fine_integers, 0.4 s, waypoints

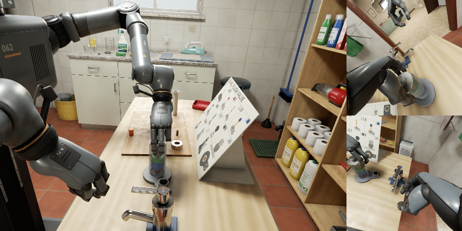R 409 -280 190, -16 36 -92, 97 -12 -21, 22, tips 17 28 124, 25 66 125, 6 66 125, -13 40 67. L 522 -13 133, 5 1 -100, -14 99 0, 67, tips 17 -5 124, 27 -88 125, 6 -89 125, -13 -40 67. Base. Camera 601 -622 520, -5 91 -42, 100 8 5
40942,-27964,18958,-20913,-17853,-1642,2167,1677,2751,12355,2521,6566,12458,560,6571,12464,-1310,4024,6690,52216,-1255,13251,-2169,30886,33,6734,1711,-470,12352,2733,-8814,12477,560,-8895,12469,-1313,-4049,6660,0,0,0

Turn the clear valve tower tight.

40905,-27996,18945,-20915,-17857,-1647,2182,1682,2776,12405,2562,6657,12466,560,6619,12506,-1329,4022,6701,51969,-1351,13274,-9059,29667,51,6770,1728,-465,12352,2768,-8828,12477,560,-8928,12468,-1315,-4049,6670,4,0,-4
